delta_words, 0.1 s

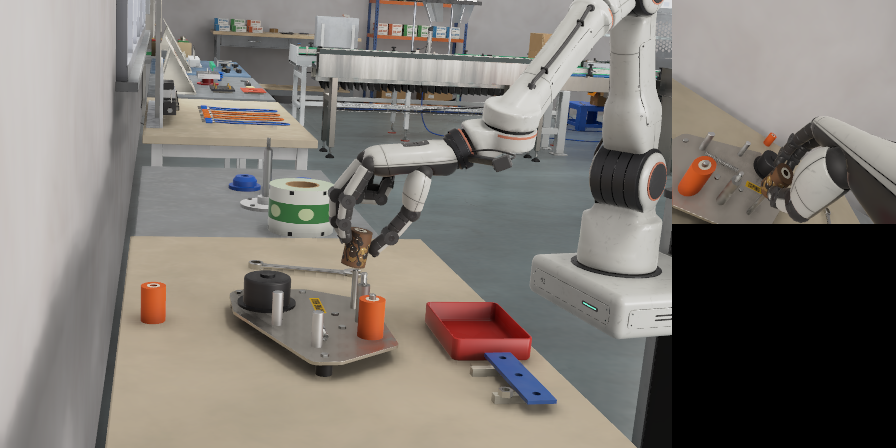R 58 354 1418, -40 92 -3, -92 -40 -7, 30, tips 22 38 176, 34 88 177, 9 89 178, -14 58 82, -31 59 74. Base. Camera 1347, 1 23 97, 100 -6 0

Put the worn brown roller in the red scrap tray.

R right 16 up 11 near 1 ccw 1 close 15t500512497i499495499m500494498r500502498l500500499 B500500500
